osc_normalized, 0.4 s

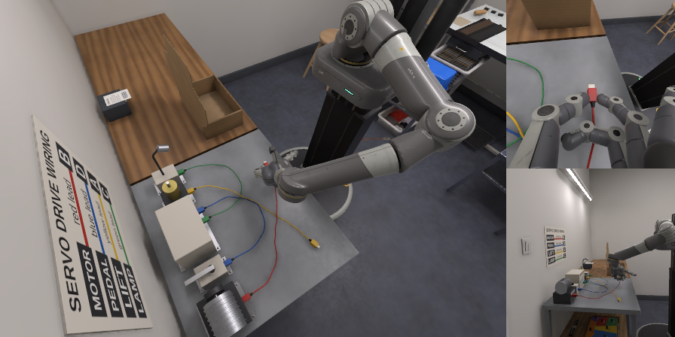R 433 30 868, -24 -66 -71, -94 33 1, 11, tips 0 -14 175, 30 125 157, 0 21 177, -30 -25 119. Camera 800 399 1669, -33 -42 -84, -80 61 1

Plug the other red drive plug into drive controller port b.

[0.225, 0.102, 0.096, 0.005, 0.037, 0.436, 1.00, 0.000, 0.000, 0.000, 0.000, 0.000, 0.000, 0.000, 0.000, 0.000, 0.000, 0.000, 0.000]
